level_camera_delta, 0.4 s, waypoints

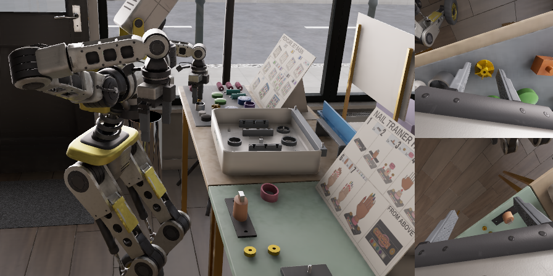R -109 475 1092, 0 100 0, 34 0 94, 110. L -17 717 1972, 0 100 0, 36 0 93, 50. Base. Camera 740, 2 42 91, 100 -4 0

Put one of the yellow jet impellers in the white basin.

L500499500500500500474 B500500500
